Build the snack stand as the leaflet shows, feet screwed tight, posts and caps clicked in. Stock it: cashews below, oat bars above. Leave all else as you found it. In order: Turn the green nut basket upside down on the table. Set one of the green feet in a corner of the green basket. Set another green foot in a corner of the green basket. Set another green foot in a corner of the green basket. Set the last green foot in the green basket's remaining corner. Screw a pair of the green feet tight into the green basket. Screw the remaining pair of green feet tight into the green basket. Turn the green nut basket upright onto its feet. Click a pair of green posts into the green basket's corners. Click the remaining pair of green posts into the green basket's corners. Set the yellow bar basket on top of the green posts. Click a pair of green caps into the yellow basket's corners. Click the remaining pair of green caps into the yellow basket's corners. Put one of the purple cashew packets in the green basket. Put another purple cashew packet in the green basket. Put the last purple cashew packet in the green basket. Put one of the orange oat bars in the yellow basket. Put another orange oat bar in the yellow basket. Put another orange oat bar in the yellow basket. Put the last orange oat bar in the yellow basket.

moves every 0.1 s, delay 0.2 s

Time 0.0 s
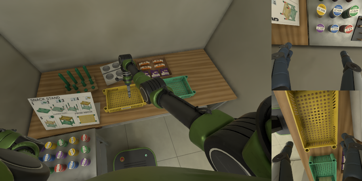C559 R484706374500600500485500599126t500425646i512574647m488574647e519623319 L312698271500600500515500401126t500575645i512426647m488426647e390639256

R502499498 L501499499
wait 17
R501499499500500502500t500501500i500499500m500499500 L504500499501501501500t500499500i500501500m500501500
R499501501501497508500t500509500i500491500m500491500 L515506501504504504500t500491500i500509500m500509500
R497503504502494516500t500512500i500488500m500488500 L531513505507510508500t500488500i500512500m500512500
R495503507505490526500t500511499i500489499m500489499 L549517515508518513500t500489500i500511500m500511500
R493501510508486535500t500510499i500490499m500490499 L564518525508525516500t500489500i500511500m500511500
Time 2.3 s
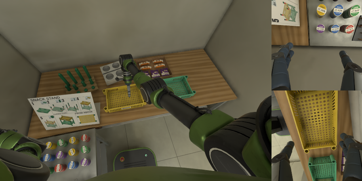C559 R484707375493600500482499598115t500433646i512565647m488565647e522624318 L315700272497600503511503401116t500567646i512434647m488434647e396644255

R495497510511484540500t500511500i500489500m500489500 L572516533507530518500t500489500i500511500m500511500
R496491510514482541500t500512500i500488500m500488500 L576513536505531517500t500489500i500511500m500511500
R499484508518482541500t500512500i500488500m500488500 L576511537504531516500t500489500i500511500m500511500
R502478505521481540500t500512500i500488500m500488500 L576509536503531515500t500489500i500511500m500511500
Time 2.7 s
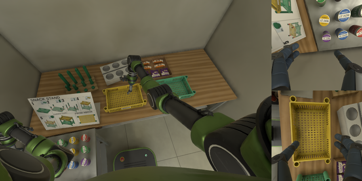C559 R480707379454589505471480593088t500447646i512552647m488552647e530633313 L335706282481597514480510402089t500554646i512448647m488448647e423657247

R506473502524481538500t500512500i500488500m500488500 L577509535502530513500t500489500i500511500m500511500
R511468498526482536500t500501500i500499500m500499500 L578508533502528512500t500489500i500511500m500511500
R516464494529482534500t500514498i500490499m500490499 L579507532502526511500t500489500i500512500m500512500
R520462490532483532500t500504500i500497500m500497500 L579507530502525509500t500488500i500512500m500512500
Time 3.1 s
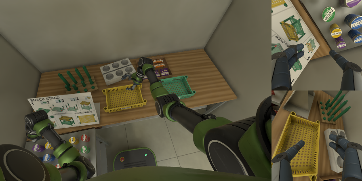C559 R480698381420559510469446578064t500459646i512540647m488540647e540642306 L359709294472593523448506415063t500540646i512461647m488461647e444660235

R523461486534483530500t500504500i500495500m500495500 L579507530502523508500t500488500i500512500m500512500
R526460482536484528500t500514498i500489499m500489499 L579508529502521506500t500493498i500505499m500505499
R528460478538484525500t500529491i500478495m500478495 L579508529502519506500t500478492i500517495m500517495
R530460474540485523500t500497500i500501500m500501500 L579508528501518505500t500494499i500505499m500505499
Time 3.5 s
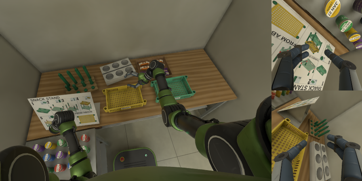C559 R486685377403525508481414547049t500468645i512533646m488533646e547649296 L384711305470590532428500431037t500527646i512473647m488473647e450658221

R532462470542486520500 L579508528501516504500t500483494i500514496m500514496
R533463466543488518500 L578508529501515502500t500508503i500496502m500496502
R533466464545489515500i500505501m500505501 L579509530501513501500t500509503
R532468462546490513500t500498501 L579509531501512501500
